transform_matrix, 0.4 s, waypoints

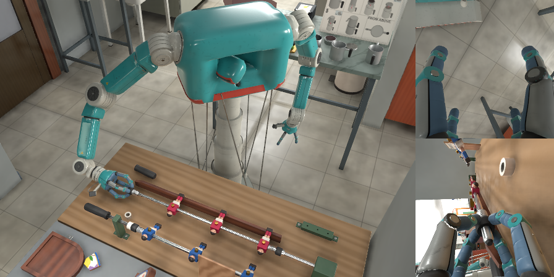R 287 -508 867, 67 72 -17, -59 37 -71, 20, tips 0 -16 122, 17 0 122, 0 18 122, -17 0 122. L -70 358 588, -33 0 -94, -75 -61 27, 126, tips 0 73 123, 73 0 123, 0 -73 123, -73 0 123. Base. Camera 1241 -458 2032, -68 19 -70, 29 96 -1
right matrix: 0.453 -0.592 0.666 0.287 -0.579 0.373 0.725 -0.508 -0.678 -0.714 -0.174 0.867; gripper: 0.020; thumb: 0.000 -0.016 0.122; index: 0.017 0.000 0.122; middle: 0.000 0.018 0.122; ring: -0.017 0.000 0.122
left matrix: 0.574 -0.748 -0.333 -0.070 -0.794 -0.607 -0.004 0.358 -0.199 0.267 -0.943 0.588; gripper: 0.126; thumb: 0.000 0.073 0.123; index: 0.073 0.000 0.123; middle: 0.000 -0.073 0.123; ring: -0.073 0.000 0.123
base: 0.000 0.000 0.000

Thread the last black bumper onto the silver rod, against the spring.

right matrix: 0.454 -0.592 0.666 0.308 -0.577 0.374 0.726 -0.484 -0.679 -0.714 -0.172 0.867; gripper: 0.006; thumb: 0.000 0.009 0.105; index: -0.017 0.002 0.096; middle: 0.000 -0.018 0.095; ring: 0.019 0.002 0.093
left matrix: 0.574 -0.748 -0.333 -0.070 -0.794 -0.607 -0.004 0.358 -0.199 0.267 -0.943 0.587
